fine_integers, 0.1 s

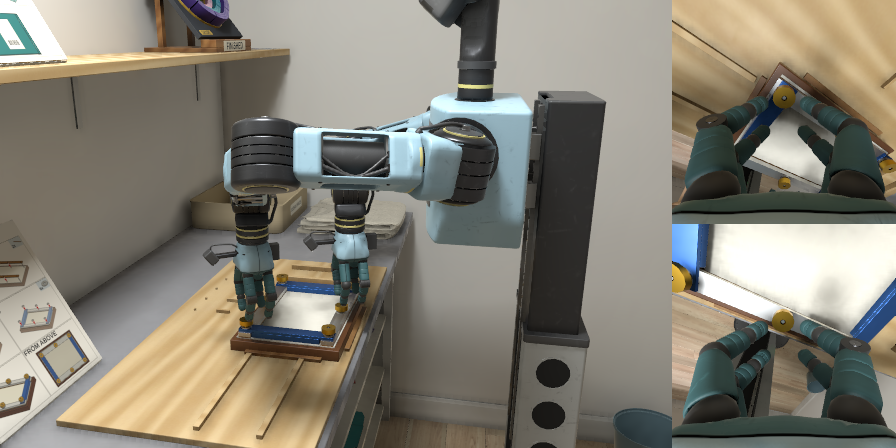R 275 -12 907, 0 -1 -100, 41 -91 1, 32, tips 18 -24 131, 19 25 131, -19 24 131, -19 -24 131. L 436 100 909, 0 0 -100, 57 -82 1, 32, tips 19 24 131, 19 -24 131, -19 -24 131, -19 24 131. Base. Camera 56 1143 1403, 20 -94 -29, -98 -21 0
27496,-1162,90656,30623,6591,-103,3236,1841,-2402,13086,1857,2454,13145,-1857,2421,13080,-1857,-2364,13084,43604,9987,90894,29946,9319,19,3199,1880,2402,13103,1857,-2417,13077,-1857,-2407,13118,-1857,2429,13099,0,0,0

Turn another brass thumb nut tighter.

27461,-1189,90470,30655,6561,-128,3240,1820,-2364,13087,1857,2465,13139,-1857,2445,13082,-1857,-2399,13132,43585,9992,90898,29950,9316,18,3196,1876,2396,13107,1857,-2463,13088,-1857,-2381,13115,-1857,2387,13122,0,-8,-4
